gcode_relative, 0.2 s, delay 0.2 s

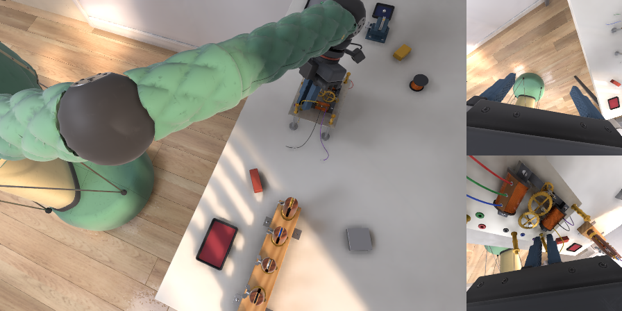R 836 -498 108, -45 -24 -86, 7 -97 23, 12. L 704 -106 337, 0 0 -100, 0 -100 0, 110. Camera 565 -812 794, 7 37 -93, 89 -44 -10

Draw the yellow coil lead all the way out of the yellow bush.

T1 G91 G1 X-0.8 Y0.5 Z-0.1 A0.0 B0.0 C0.0 S8.8
